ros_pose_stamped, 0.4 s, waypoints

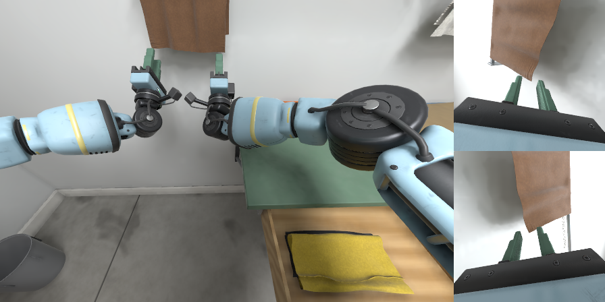R 767 22 1015, 84 1 55, -55 -3 84, 31. L 763 220 1030, 84 0 55, 55 -1 -84, 31. Base. Head 0 45. Camera 241 0 1155, 71 0 -71, 0 -100 0
right_pose: {position: {x: 0.7668, y: 0.0223, z: 1.0147}, orientation: {x: 0.340, y: 0.334, z: 0.632, w: 0.611}}
right_gripper: {position: 0.0312}
left_pose: {position: {x: 0.7628, y: 0.2195, z: 1.0296}, orientation: {x: -0.338, y: 0.336, z: -0.626, w: 0.617}}
left_gripper: {position: 0.0310}
base: {forward: 0.0000, left: 0.0000, turn_left: 0.000}
head: {pan: -0.002, tilt: 0.786}

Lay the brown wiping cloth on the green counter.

right_pose: {position: {x: 0.8067, y: 0.0188, z: 1.0378}, orientation: {x: 0.341, y: 0.334, z: 0.632, w: 0.610}}
left_pose: {position: {x: 0.7973, y: 0.2213, z: 1.0496}, orientation: {x: -0.339, y: 0.334, z: -0.624, w: 0.620}}
base: {forward: -0.0001, left: -0.0002, turn_left: 0.000}
head: {pan: -0.003, tilt: 0.783}
